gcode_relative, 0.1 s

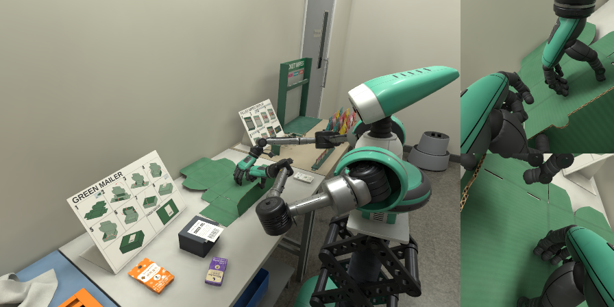R 591 -91 17, 2 -1 -100, 43 90 1, 62, tips 15 8 124, 21 85 125, 4 85 125, -12 85 122, -28 87 109. L 510 -7 75, 35 -6 -93, -93 12 -36, 29, tips 16 -17 107, 16 -78 108, 6 -44 74, -10 -40 66, -22 -39 59. Base. Camera 54 990 758, 46 -78 -43, -86 -50 -1

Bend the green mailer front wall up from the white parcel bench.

T1 G91 G1 X0.0 Y0.0 Z0.0 A0.0 B0.0 C0.0 S58.4
T2 G91 G1 X2.9 Y5.4 Z4.0 A2.5 B2.7 C-7.9 S28.9
